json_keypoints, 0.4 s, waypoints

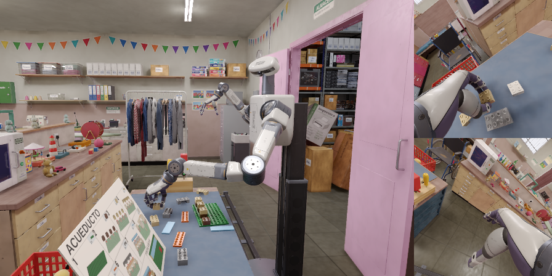R 340 -477 451, 0 0 -100, 100 0 0, 96, tips 15 -12 123, 21 106 124, 4 106 125, -13 107 122, -28 104 102. L 643 282 65, -1 -14 -99, -100 7 0, 26, tips 15 -25 124, 23 -66 125, 6 -66 125, -9 -41 57, -21 -41 52. Base. Camera 491 1399 522, -7 -99 -13, -100 7 0
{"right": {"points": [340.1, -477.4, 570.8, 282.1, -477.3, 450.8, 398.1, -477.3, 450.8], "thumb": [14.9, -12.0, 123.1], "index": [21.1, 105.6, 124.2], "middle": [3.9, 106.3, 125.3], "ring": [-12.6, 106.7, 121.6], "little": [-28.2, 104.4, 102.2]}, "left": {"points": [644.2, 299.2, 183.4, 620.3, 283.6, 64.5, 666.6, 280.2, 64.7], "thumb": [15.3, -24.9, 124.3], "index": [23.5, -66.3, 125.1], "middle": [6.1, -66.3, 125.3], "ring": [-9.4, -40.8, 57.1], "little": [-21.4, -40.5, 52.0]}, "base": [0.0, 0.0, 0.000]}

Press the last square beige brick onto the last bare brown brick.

{"right": {"points": [339.3, -476.9, 571.2, 281.4, -476.9, 451.2, 397.4, -476.9, 451.3]}, "left": {"points": [563.5, 338.9, 205.9, 547.8, 321.3, 87.2, 579.3, 321.3, 87.2], "thumb": [16.3, -43.4, 119.1], "index": [22.4, -56.4, 122.5], "middle": [5.7, -56.9, 122.1], "ring": [-10.3, -42.6, 55.9], "little": [-21.3, -41.0, 51.5]}, "base": [0.0, 0.1, 0.000]}
